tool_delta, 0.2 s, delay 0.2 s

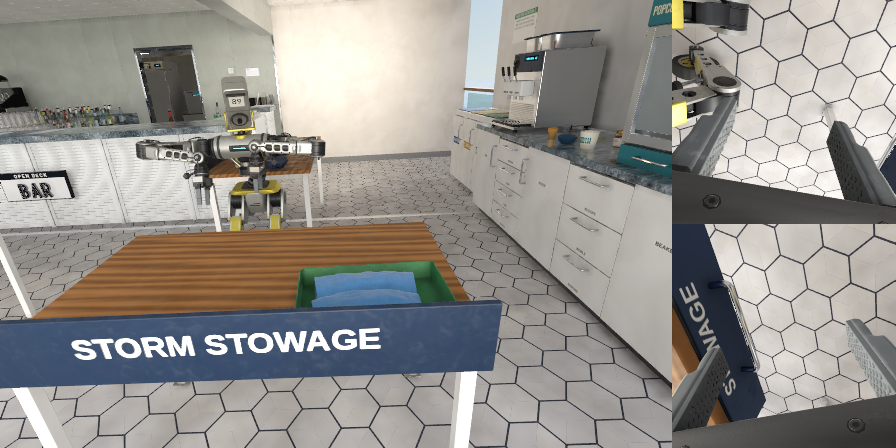R -662 506 1612, 0 94 -33, 0 33 94, 90. L -411 476 1699, -7 100 0, -4 0 -100, 70. Base. Camera 1377, -2 38 93, 100 6 0

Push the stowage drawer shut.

R501502493498500500500 L500500500 B500500500
